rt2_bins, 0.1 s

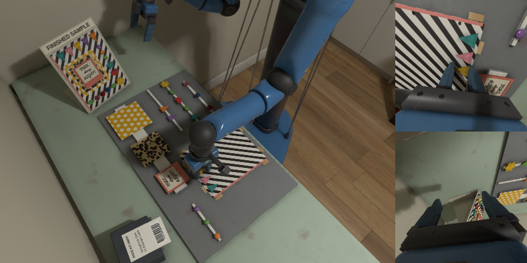R 397 -326 953, 37 0 -93, 0 100 0, 94. L 525 243 824, 0 0 -100, 100 1 0, 33. Base. Camera 768 560 1692, -32 -43 -84, -81 59 0

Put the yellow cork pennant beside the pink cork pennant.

0 128 128 128 128 128 128 0 128 128 128 128 128 128 125 128 128 128
